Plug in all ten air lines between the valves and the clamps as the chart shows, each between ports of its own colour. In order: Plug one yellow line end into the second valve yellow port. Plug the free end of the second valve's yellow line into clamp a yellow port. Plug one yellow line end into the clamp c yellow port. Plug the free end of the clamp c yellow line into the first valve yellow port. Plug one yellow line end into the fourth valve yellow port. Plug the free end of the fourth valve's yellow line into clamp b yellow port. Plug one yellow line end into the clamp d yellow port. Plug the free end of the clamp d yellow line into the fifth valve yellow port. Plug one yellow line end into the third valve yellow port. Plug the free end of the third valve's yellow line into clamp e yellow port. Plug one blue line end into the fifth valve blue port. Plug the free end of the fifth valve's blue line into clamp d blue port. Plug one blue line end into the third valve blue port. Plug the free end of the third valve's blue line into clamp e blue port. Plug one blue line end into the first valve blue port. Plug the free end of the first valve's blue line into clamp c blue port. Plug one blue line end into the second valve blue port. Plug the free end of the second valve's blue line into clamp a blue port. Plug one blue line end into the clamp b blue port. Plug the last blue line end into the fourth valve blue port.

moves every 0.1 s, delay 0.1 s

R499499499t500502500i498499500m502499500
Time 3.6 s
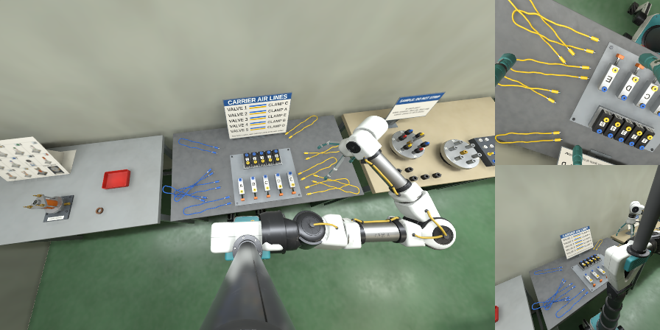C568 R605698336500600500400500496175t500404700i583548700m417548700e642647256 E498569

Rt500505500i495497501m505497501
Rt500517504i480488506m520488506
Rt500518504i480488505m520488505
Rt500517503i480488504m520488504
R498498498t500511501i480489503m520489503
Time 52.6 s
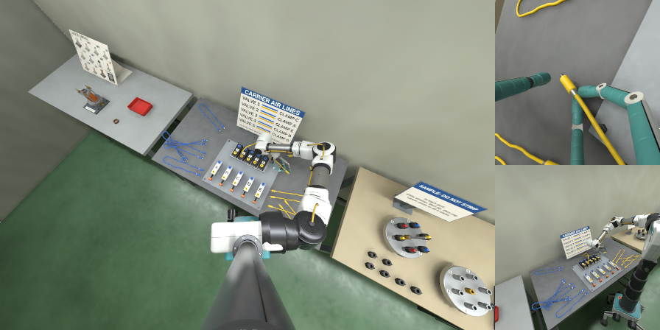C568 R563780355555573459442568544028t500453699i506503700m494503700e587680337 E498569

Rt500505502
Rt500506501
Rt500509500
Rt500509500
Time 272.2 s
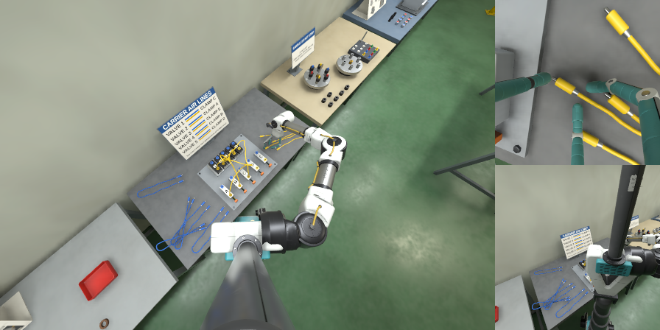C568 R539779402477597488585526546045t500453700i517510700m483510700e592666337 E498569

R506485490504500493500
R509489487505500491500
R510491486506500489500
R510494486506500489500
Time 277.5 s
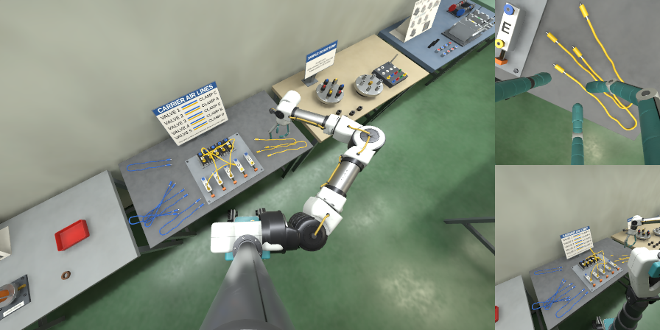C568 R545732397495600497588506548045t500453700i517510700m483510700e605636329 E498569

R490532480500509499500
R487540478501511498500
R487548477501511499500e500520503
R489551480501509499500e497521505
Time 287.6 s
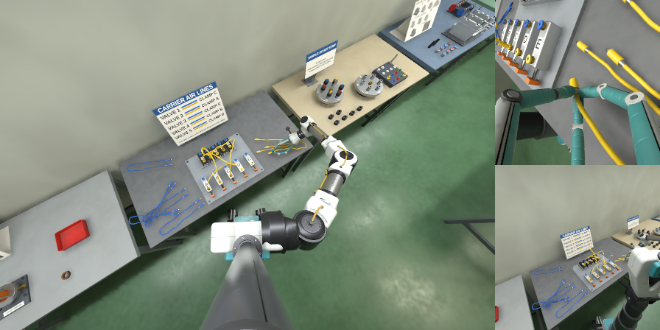C568 R544771385427563473559578522002t500490699i505504699m496504699e605678325 E498569

R486458494504493489500
R482448490505491485500e514455499
R477442488507489483500
R472444486507489481500
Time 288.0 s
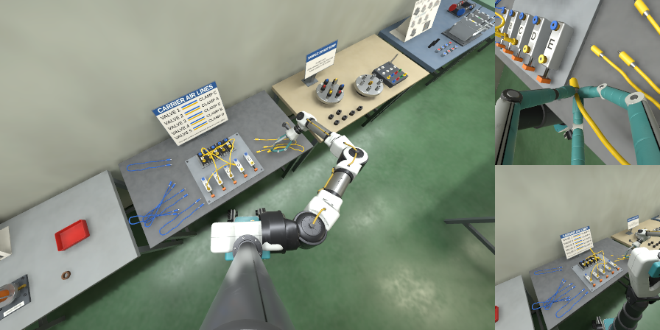C568 R539756383440575471567567532002t500490699i505504699m496504699e611663325 E498569

R467452483508489481500
R463462481508489481500
R459472478509488481500
R455480476509488481500t500516494i480487490m520487490e477471518
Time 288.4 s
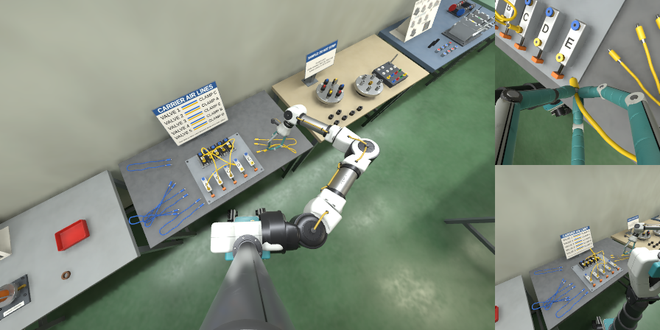C568 R531743378460587472575549545002t500490699i505504699m496504699e610653326 E498569

R452486475510488482500t500512496i484490493m515490493
R451492473510489482500
R450495472511489482500
R449498471512490482500
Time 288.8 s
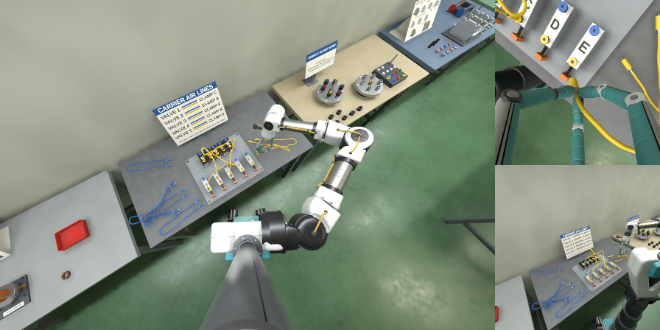C568 R515740369487597480575523562003t500490699i505504699m496504699e597642335 E498569

R448498471513489483500e445480526
R448499470513489484500e437482525
R448499470514489484500e433482522
R450501470514490485500e425487519
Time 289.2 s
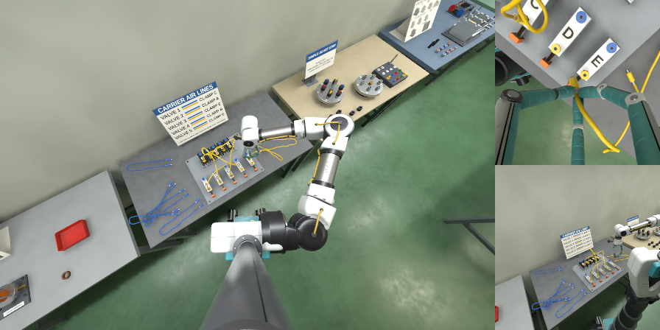C568 R499740360509600495569498573003t500490699i505504699m495504699e576635344 E498569

R454507473513491486500e427494515
R461516476512493488500e433503511
R474525484508495493500e454512507
R487527491e475515504
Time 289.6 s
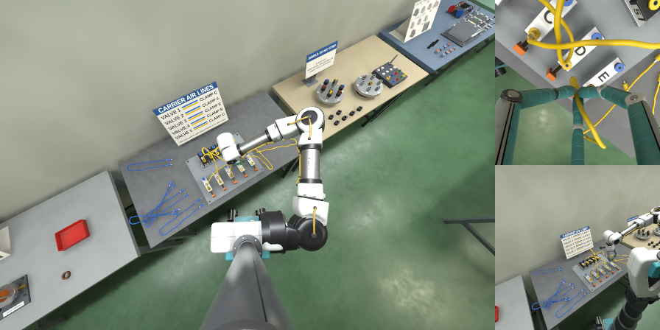C568 R487745354523597511560477577003t500490699i505504699m495504699e553635349 E498569

R497520497
R500510499500500500500
hold
hold
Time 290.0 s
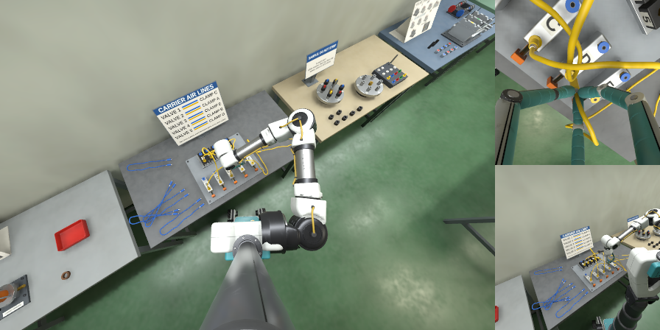C568 R486750353523597512559476577003t500490699i505504699m495504699e551638349 E498569

hold
hold
R500499498
R502504498
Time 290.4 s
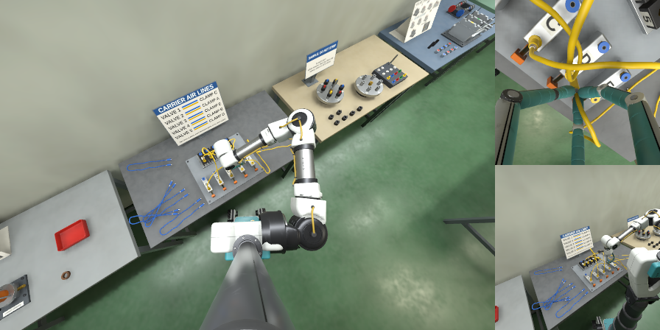C568 R486750353523597512559476577003t500490699i505504699m495504699e551638349 E498569

R506510498500500501500
R507515497
R508516497
R505514497
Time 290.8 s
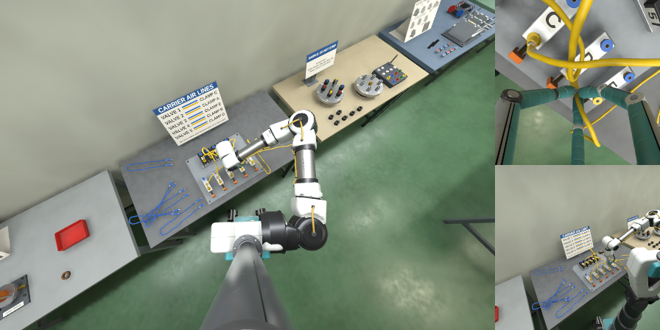C568 R488754353522597511559477577003t500490699i505504699m495504699e552640350 E498569

R502511498
R499509499
R499507499
R499507499
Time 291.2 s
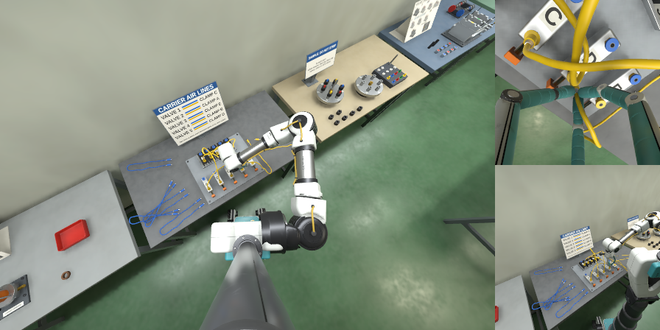C568 R489758352522597511559477577003t500490699i505504699m496504699e553643350 E498569

R500507499t500513495i483489492m517489492
R500507499t500515495i481488491m519488491
Rt500517494i479486490m521486490
Ri478485489m522485488
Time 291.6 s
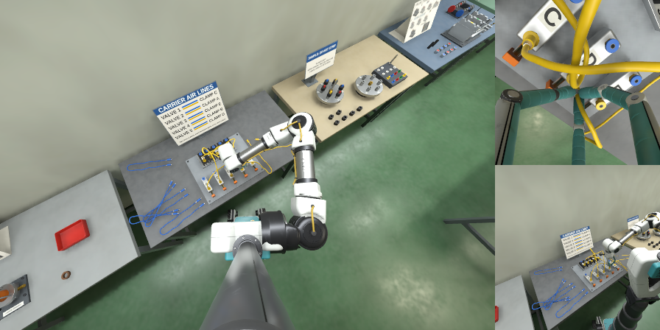C568 R489759353522597512559477577002t500491699i505505699m496505699e553644351 E498569

hold
hold
R500502499499500500500
R500499499
R501500500499500500500
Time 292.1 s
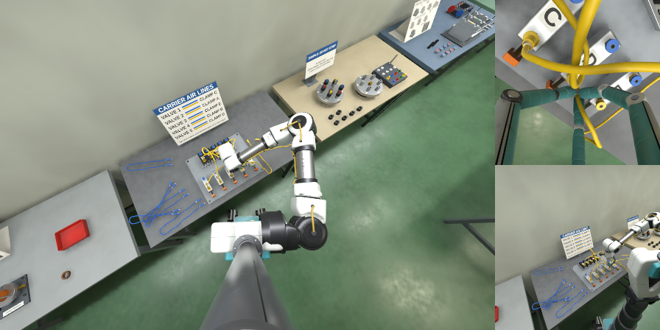C568 R489758353522597511559478577002t500491699i505505699m496505699e553644351 E498569

R501503500
R501506500
R500508499
R500509499
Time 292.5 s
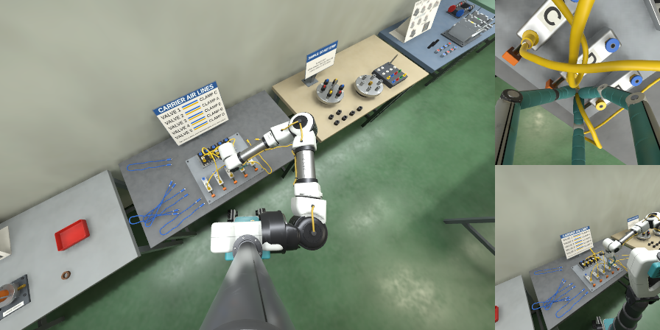C568 R489759353522597511559478577002t500490699i505505699m496504699e553644350 E498569

R500510499
R500509499
hold
hold
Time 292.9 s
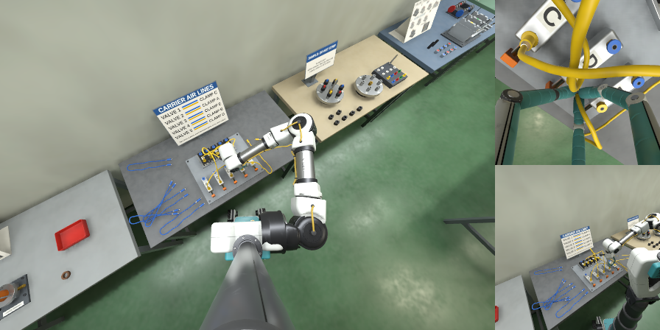C568 R489761353522597511559478577002t500491698i505505699m496505699e553646351 E498569

hold
hold
R501506500
R502508500
R502509500
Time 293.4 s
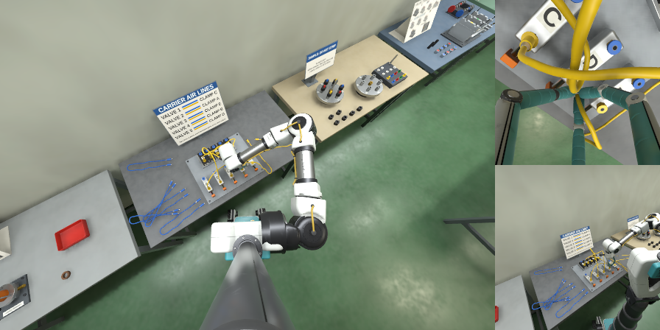C568 R489761354522597511559478577002t500491698i505505699m496505699e553646351 E498569

R502510500
hold
hold
R502506500e500501500
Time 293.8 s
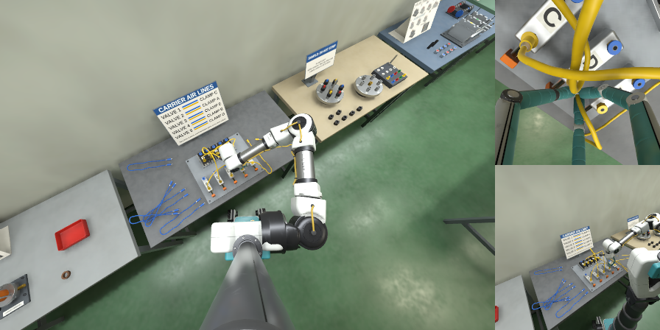C568 R489761354522597511559478577002t500491698i505505699m496505699e554646352 E498569

R502502500e501498500
R501499500e501496500
R500497499
R500497499
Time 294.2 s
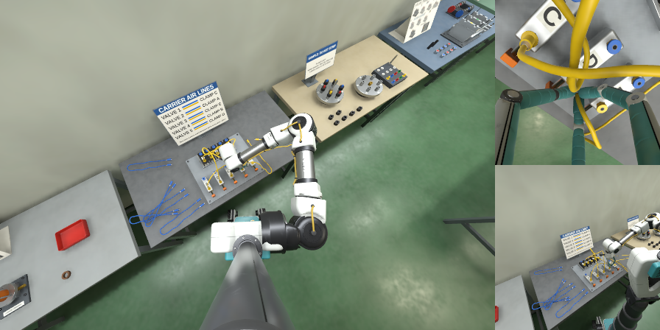C568 R490761353522597510559478578002t500490699i505505699m496504699e554645351 E498569

hold
Rt500515495i481487491m518488491
Rt500517494i479486490m520486490
Rt500518493i478486489m521486489
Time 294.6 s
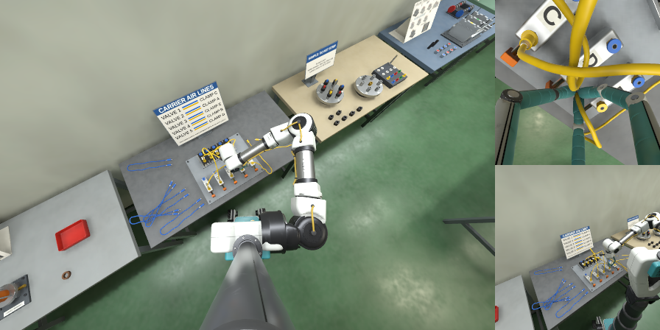C568 R490761353522597510559478577002t500490699i505504699m496504699e554645350 E498569

Rt500495499i505503499m496503499
Rt500494500i504503499
Rt500495500m496503499
Rt500492501i506504501m494503500
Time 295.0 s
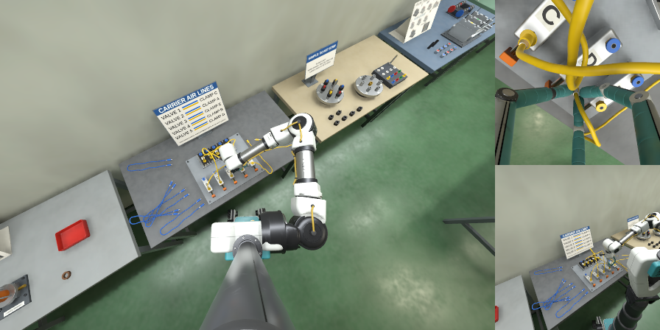C568 R490761353522597511559478577011t500485699i509507698m493507698e554645350 E498569

Rt500491501i508504501m492503501
Rt500491501i507502501m492503501
Rt500491501
Rt500491501
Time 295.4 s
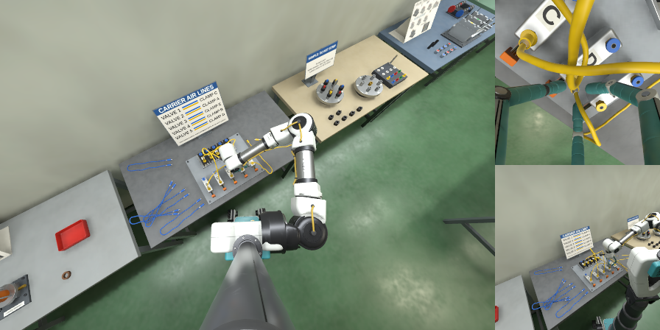C568 R490761353522597511559478577030t500473700i516510699m484510699e553645350 E498569

Rt500491500
Rt500492500
Rt500492500
Rt500492500
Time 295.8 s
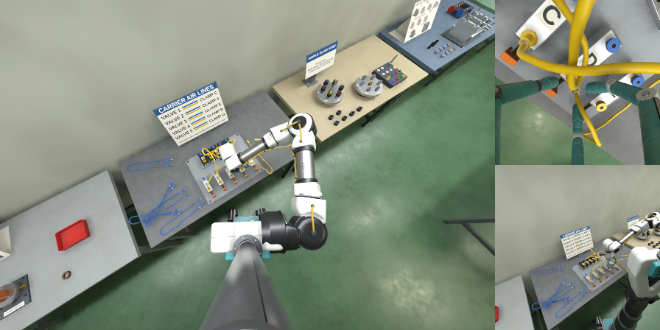C568 R490761353522597511559478577038t500462700i517510699m484510699e553645350 E498569

Rt500492499
Rt500494499
R499498499
R499489499t500499500
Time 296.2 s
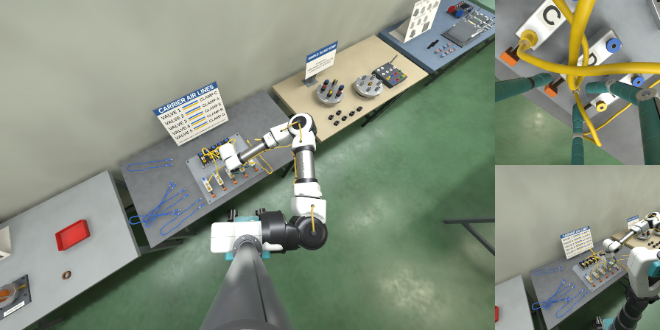C568 R490761353522597511559478577044t500453699i517510699m484510699e553645350 E498569

R499479499
R499468499
R499463499
R499456499e509472495
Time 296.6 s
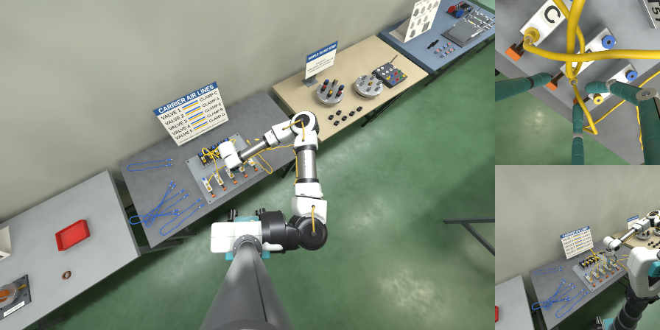C568 R490754353522597511559478577044t500453699i517510699m484510699e555642350 E498569

R499453498e507468493
R499447499
R499444499
R499443499
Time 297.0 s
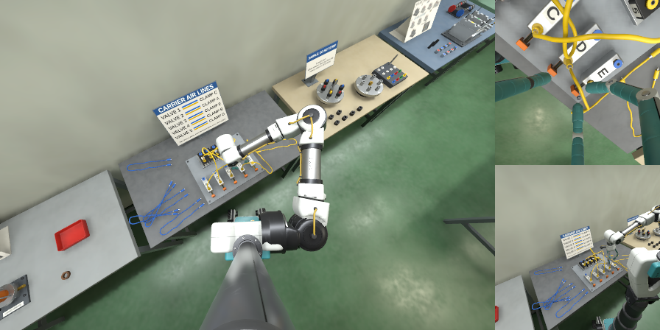C568 R490734353522597511559478577044t500453699i517510699m483510699e558627347 E498569

R499446499
R499454499
R498464499
R498478499
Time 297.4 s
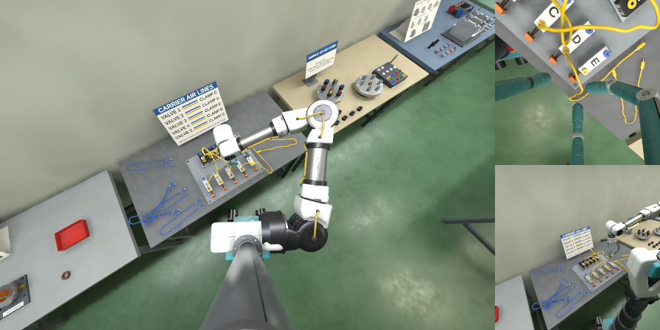C568 R490717353522597511559478577044t500453699i517510699m483510699e561619344 E498569

hold
hold
hold
R499499499
R499499499500499500500
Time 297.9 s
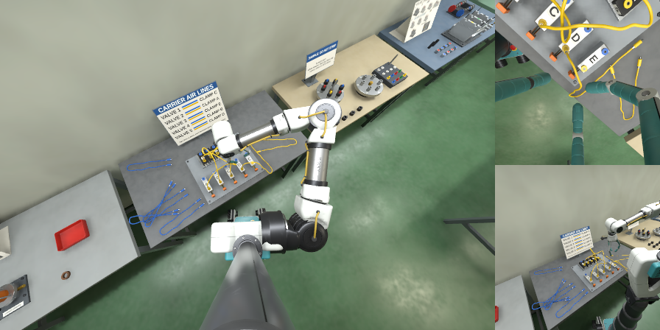C568 R490715353522597511559478577044t500453699i517510699m483510699e561617343 E498569

R499499500500497500500
R500500500499495500500
R500500501499494500500
R500500501499494500500
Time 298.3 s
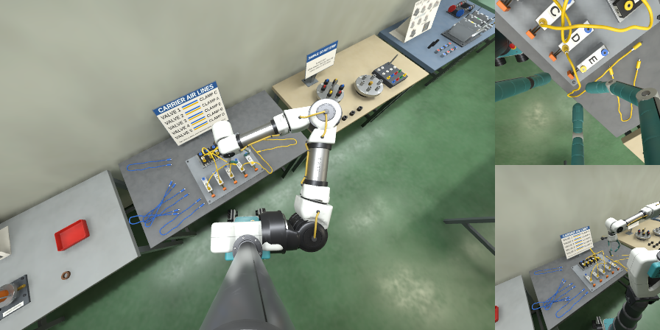C568 R490715353522597511556479580044t500453699i517510699m483510699e561618343 E498569

R500500502500493501500e505500499
R500500502500492501500
R501501503499489501500
R501501505499485501500
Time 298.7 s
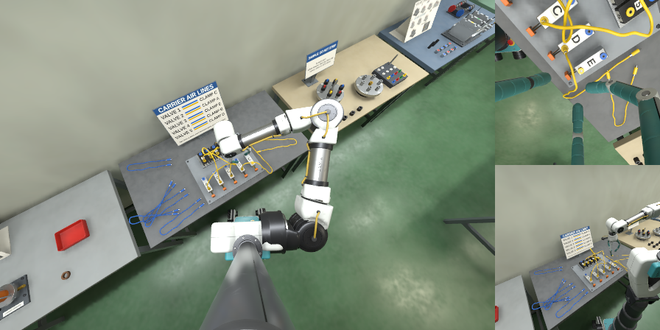C568 R490715355519597512548480585044t500453699i517510699m483510699e564618343 E498569

R501502507498481501500
R502502508498479501500
R502502508498478501500
R502502508498477501500
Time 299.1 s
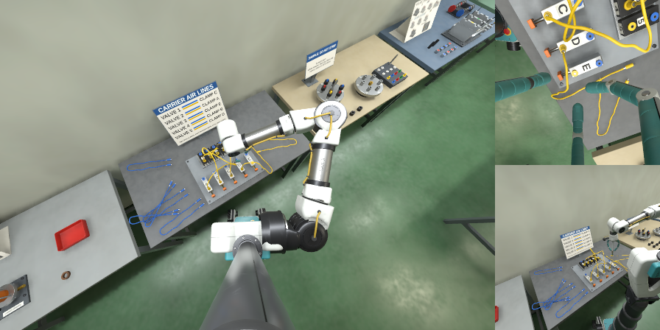C568 R491716357516598514530482594044t500453699i517510699m483510699e567620343 E498569

R502502508498476500500
R502502508498476500500
R502502509498477500500e513505498
R502502509498477500500
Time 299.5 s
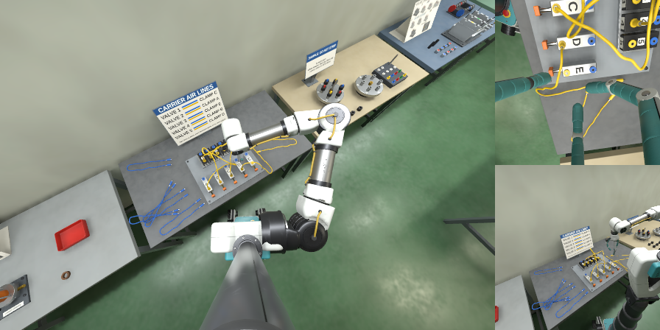C568 R491717361511598515502485599044t500453699i517510699m483510699e571623343 E498569

R502502509498477500500
R502503509497477500500
R502503509497477500500
R502502509498477499500
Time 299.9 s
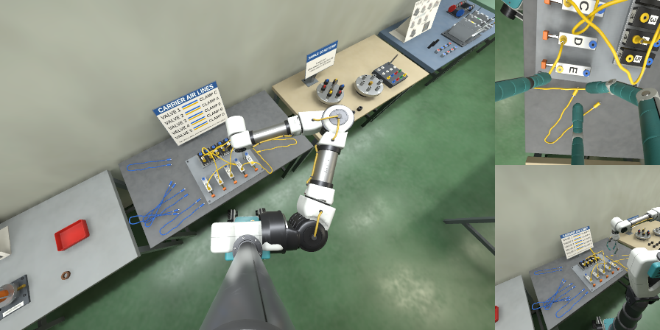C568 R492719365506599514472489595044t500453699i517510699m483510699e576625342 E498569

R502502509498477499500
R502502509498477499500
R502502509498477499500e507504499
R501502509498476499500
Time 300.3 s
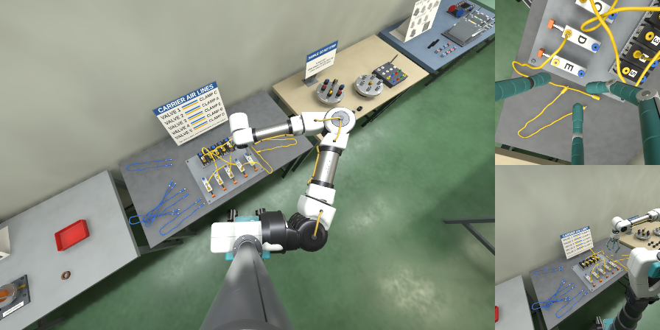C568 R493720368504599513449491586044t500453699i517510699m483510699e578627342 E498569

R501502509498476499500
R501503509498477499500
R502502509498477498500
R502502509499477498500
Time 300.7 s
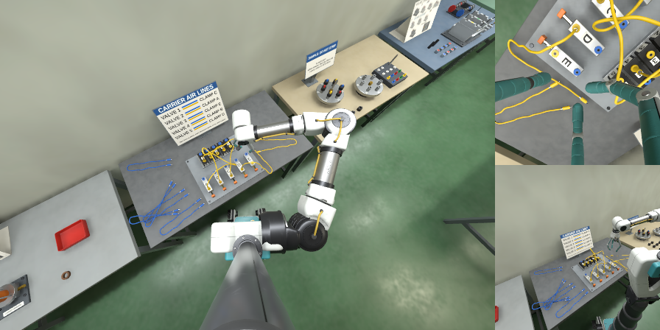C568 R494721372502599511425494566044t500453699i517510699m483510699e579629342 E498569

R501502509499477498500
R501502508499477498500
R501502509499477498500e501502500
R501502509499477498500
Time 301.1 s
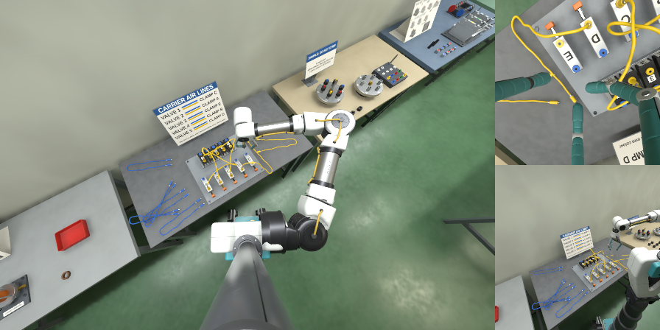C568 R494722375501600509410497543044t500453699i517510699m484510699e579631343 E498569

R501502509499477498500
R501502509499477497500
R501502509500476497500
R501502509500476497500
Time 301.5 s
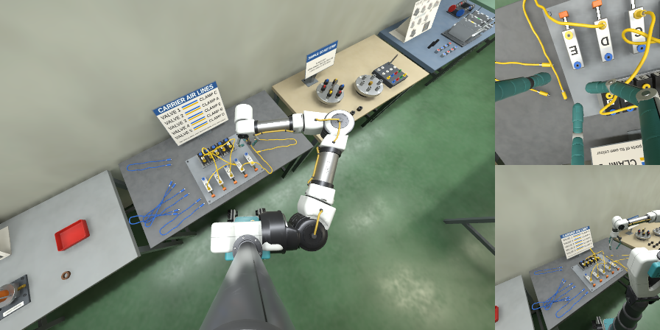C568 R495723378502600509401500516044t500453699i517510699m483510699e579632343 E498569

R501502508500477498500
R501502508500477498500
R501502509500477498500e501502500
R501502509501477497500e498501501
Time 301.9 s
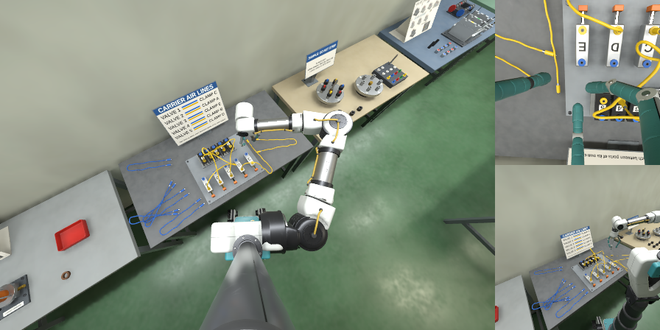C568 R496724381502600509400502491044t500453699i517510699m483510699e579633343 E498569

R501502508501477497500e498501501
R501502508501477497500e499503501
R502503508501477498500e502504500
R502503509501477498500
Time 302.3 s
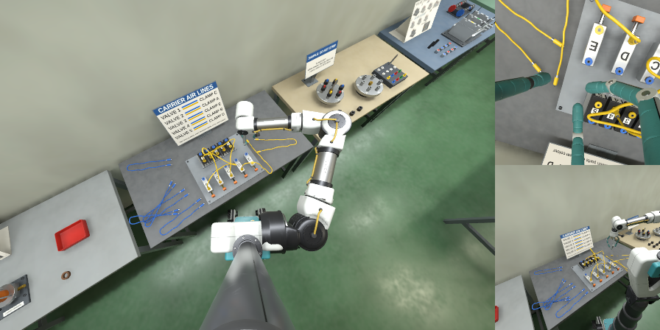C568 R497725385502599510408506461044t500453699i517510699m483510699e578634344 E498569

R502503509501477498500
R501502508501477498500
R501502508502476498500
R501502508502476498500
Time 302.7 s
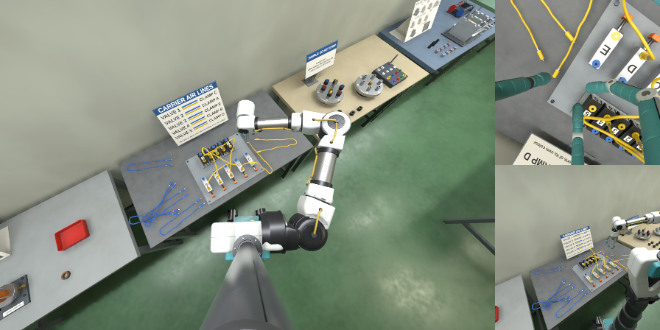C568 R497726388501599511421508440044t500453699i517510699m483510699e578635344 E498569

R502502508502477498500
R502502509502477498500
R502502509502477498500e503501499
R502502508502477498500
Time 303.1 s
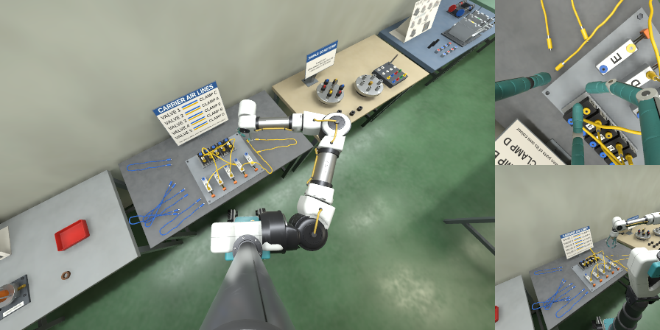C568 R498728392500599514444511418044t500453699i517510699m483510699e580637344 E498569

R502502508502477498500
R501502508503477499500
R502503509503477499500
R502504509503477499500
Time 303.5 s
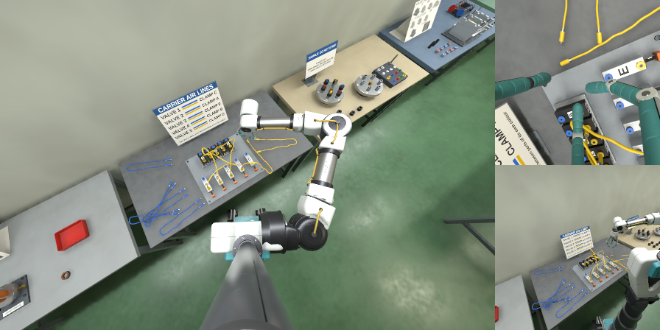C568 R499729396497599516469515406044t500453699i517510699m483510699e581637343 E498569

R502504508502477499500
R502505508502477500500e507504498
R502505508503476500500
R502506509503476500500
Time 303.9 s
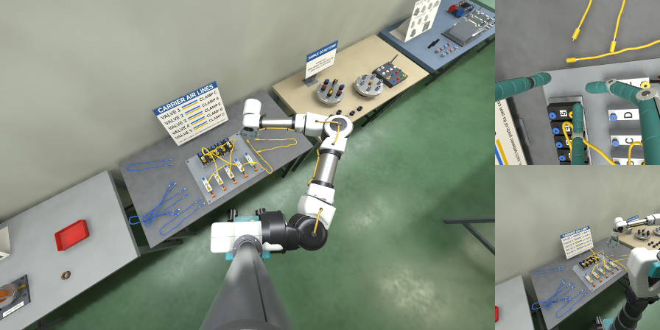C568 R500731399493598517496517402044t500453699i517510699m483510699e583639343 E498569

R502507509503477500500
R502508509503477500500
R502509509503477501500
R503511508503477501500
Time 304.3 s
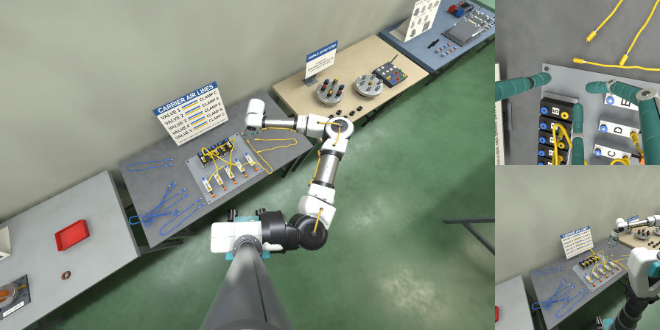C568 R501734403488598518524520405044t500453699i517510699m483510699e585642342 E498569

R503514509503477501500
R503519509502477501500
R502526508502479501500e502516500
R502533507502482501500e498518502
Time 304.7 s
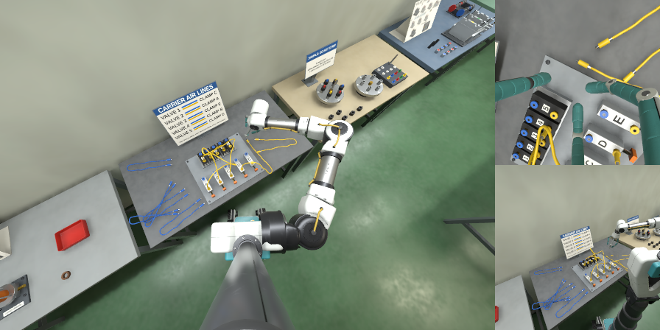C568 R501739406483597517546523414044t500453699i517510699m483510699e586645342 E498569

R500539503
R499542501501494500500
R499544499
R499542499
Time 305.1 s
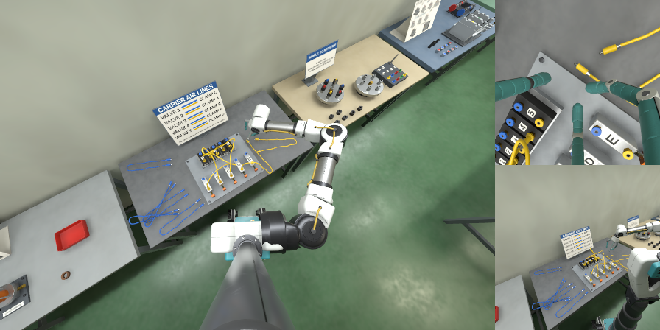C568 R502754407480597515557524421044t500453699i517510699m483510699e585654343 E498569

R499529499
hold
hold
hold
